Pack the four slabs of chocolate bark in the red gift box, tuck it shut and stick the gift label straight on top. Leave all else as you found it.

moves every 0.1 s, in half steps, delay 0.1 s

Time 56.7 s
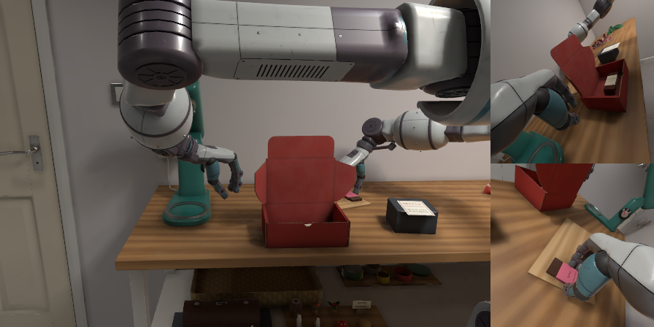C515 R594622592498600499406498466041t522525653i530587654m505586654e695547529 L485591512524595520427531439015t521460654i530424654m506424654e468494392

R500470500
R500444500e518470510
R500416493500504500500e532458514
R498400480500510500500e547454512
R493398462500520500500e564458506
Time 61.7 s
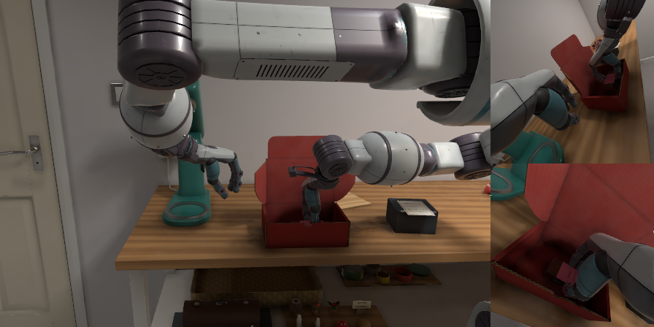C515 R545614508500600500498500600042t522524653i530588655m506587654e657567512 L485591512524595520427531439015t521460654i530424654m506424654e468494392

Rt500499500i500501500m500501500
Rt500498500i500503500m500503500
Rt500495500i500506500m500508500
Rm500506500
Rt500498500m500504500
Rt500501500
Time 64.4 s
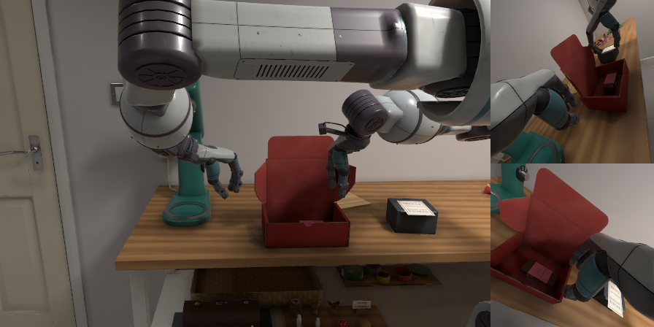C515 R562587504500600500498500600053t522521653i530595655m506595654e665544527 L485591512524595520427531439015t521460654i530424654m506424654e468494392

R506500506 L506500506 B496503500
R507500508 L507500508 B495504500
R508500509 L508500509 B495505499
R510500513 L509500511 B494505499
R511500514 L512500516 B493506500
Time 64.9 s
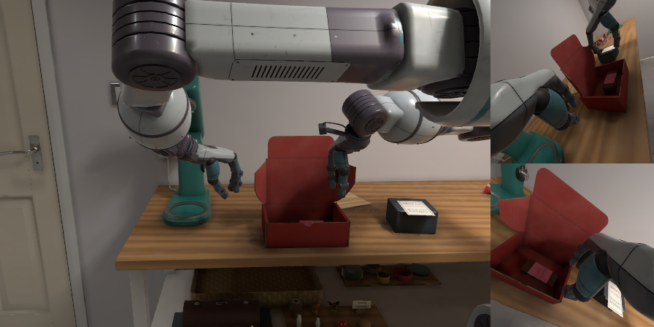C515 R562587504500600500499500600053t522521653i530595655m506595654e666544526 L485591512524595520427531439015t521460654i530424654m506424654e466494391

R514500515 L515500517 B492506500
R515498517 L514498515 B491507500
R516500518 L514500515 B490508499
R516500518 L516500518 B490509499
R517500520 L518502522 B490509499
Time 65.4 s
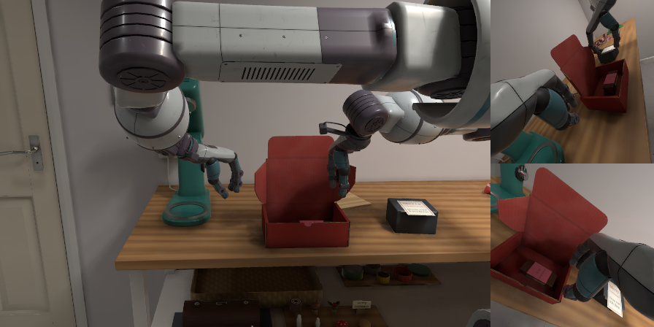C515 R562587504500600500499500600053t522521653i530595655m506595654e668543523 L486591512524595520427531439015t521460654i530424654m506424654e462495390

R519500524e528488509 L519502524 B489510500
R520502525 L521500523 B488510500
R522500524 L521498523 B487510500
R521500523500498500500 L521500523 B487511499
R522498524 L522498524 B487511499
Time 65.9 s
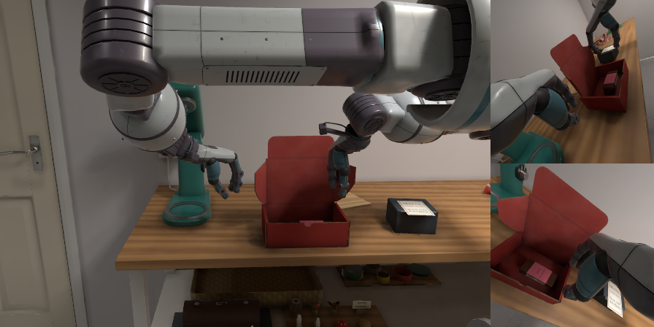C515 R562587504500600500499500600053t522521653i530595655m506595654e670541518 L486591512524595519427531439015t521460654i530424654m506424654e456496389

R522500529 L521500527 B487511499
R522500529 L522502529 B486511499
R524500528 L524500528 B486512499
R523500526 L522498524 B486512499
R522500524e533488504 L520498525 B486512500
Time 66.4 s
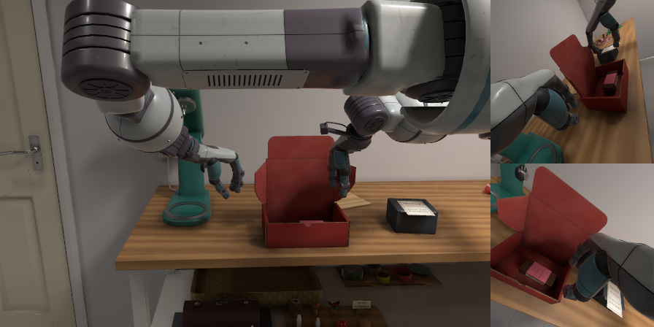C515 R563587505500600500498500600053t522521653i530595655m506595654e673540512 L486591513524595519427531439015t521460654i530424654m506424654e450498388

R523500526 L521500527 B486512500
R524500528 L521500527 B487511500
R523500526 L523500526 B487511499
R523500526 L523500526 B487511499
R522498524 L522500524 B487511499
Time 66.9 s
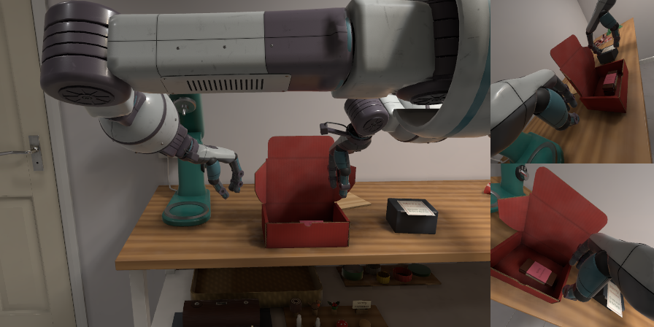C515 R563587504500600500498500600053t522521653i530595655m506595654e675538505 L486591512524595519426531440015t521460654i530424654m506424654e444500387

R519500524 L518500522 B488510499
R518500522 L520500521500498500500 B488510499
R519500524 L518500522 B489509500
R518500522e524490502 L518500522 B490509500
R516500518e522488501 L517498520 B490508500
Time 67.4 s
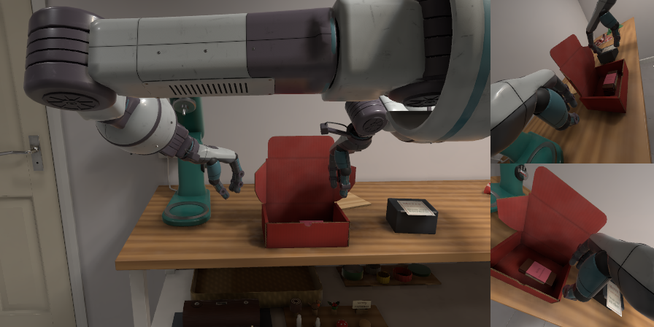C515 R563587504500600500499500600053t522521653i530595655m506595654e677537499 L486591512524595519427531439015t521460654i530424654m506424654e439502387

R516500518 L515500517 B491508499
R514500515 L513500513 B492507499
R513500513 L513500513 B493506500
R511502514 L511500514 B493505500
R510500513 L510500513 B494505500
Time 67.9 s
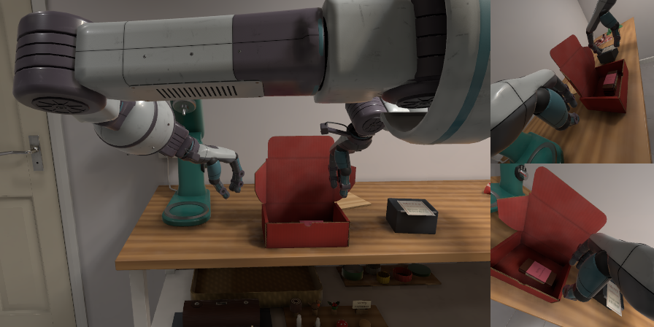C515 R563587504500600500499500600053t522521653i530595655m506595654e678535494 L486591512524595519427531439015t521460654i530424654m506424654e435503387

R508500509 L508500509 B495504499
R506500506 L506500506 B496503500
R504500507 L503500505 B497502500
B498502500
hold
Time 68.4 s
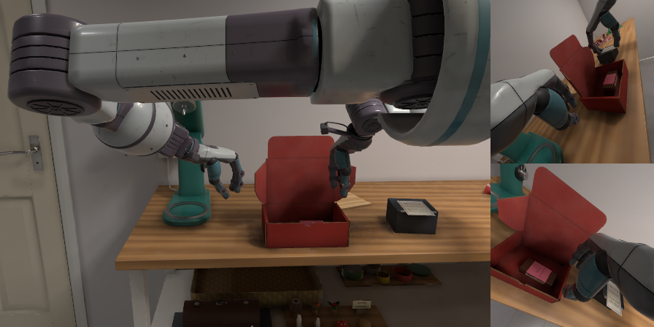C515 R563587504500600500499500600053t522521653i530595655m506595654e679535491 L486591512524595519427531439015t521460654i530424654m506424654e433504386

L501500502
hold
hold
R502500499
hold
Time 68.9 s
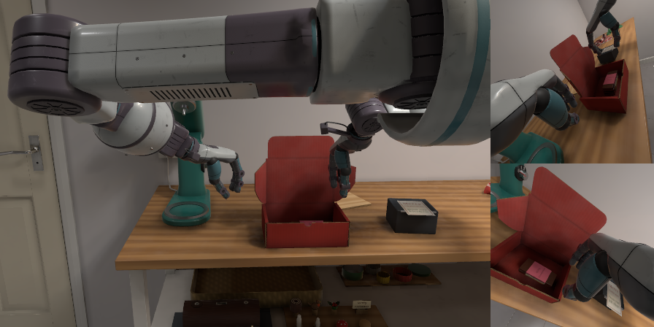C515 R563587504500600500499500600053t522521653i530595655m506595654e678535491 L487591512524595519427531439015t521460654i530424654m506424654e433504386

hold
hold
R513502502503492501500 L503498489497492502500
R525504503505484501500 L503496475495484503500
R541506506508476505500 L506492459491476505500
R550506505509470507500 L507492449488470507500
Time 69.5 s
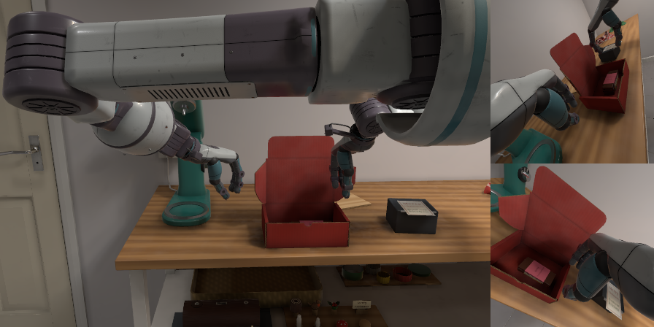C515 R565587504500600502494498600053t522521653i530595655m506595654e683534490 L486591510522596519430529435015t521460654i530424654m506424654e433503383

R555508506511466507500e605484472 L507492446488466507500
R555510506511466507500e604482468 L508492448487466506500
R551510507509466507500 L509492453487468506500
R549510508509468507500 L509494457488470507500
R547508509509470507500 L517496462490470506500
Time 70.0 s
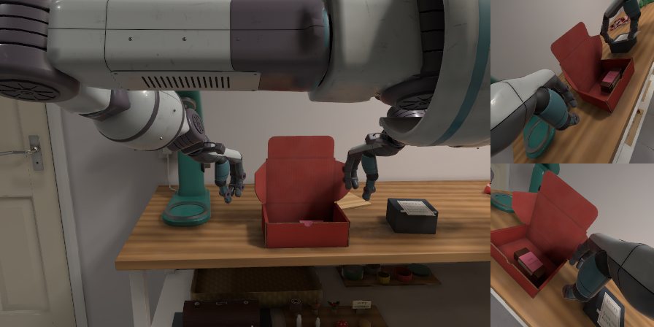C515 R578589506494599510466489593053t522521653i530595655m506595654e707531483 L488589497511599513450517415015t521460654i530424654m506424654e433496370

R549508508509470507500 L527498467489470504500
R548506506509470507500e582480453 L537500476487470506500
R551508507510468505500e581476449 L555506486486470508500
R553510510511466507500e579474445 L576512499488468507500
R554514516510464508500 L595516510491474505500
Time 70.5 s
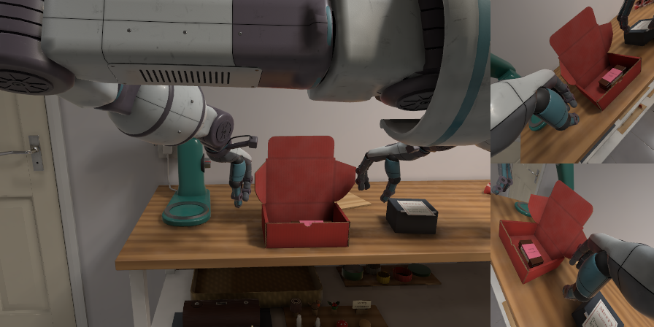C515 R591591508485598516441478577053t522521653i530595655m506595654e732525469 L497589489503600504476504403015t521460654i530424654m506424654e433497371

R555514525509464507500 L606520520493482504500
R543514551509470507500 L603528536
R525518581506478506500 L589538551
R502520597502488503500e475472529 L556556566498498501500
R481516596e457476545 L525570576
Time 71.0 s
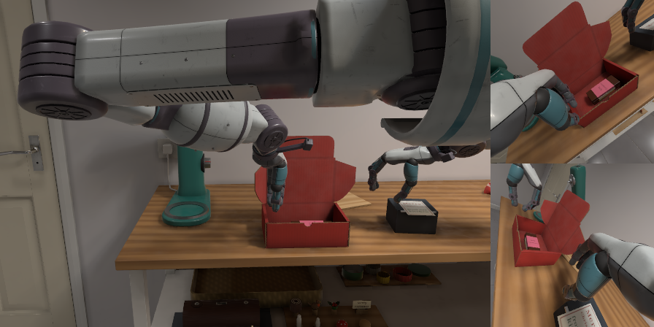C515 R600595518476595519425470559053t522521653i530595655m506595654e740520464 L520595496500600500487500401015t521460654i530424654m506424654e434507393

R458512565e448494545 L504586561
R443510530e450514537 L498596532
R444502504 L499584510
R452500494 L498564501
R469500495 L498546501
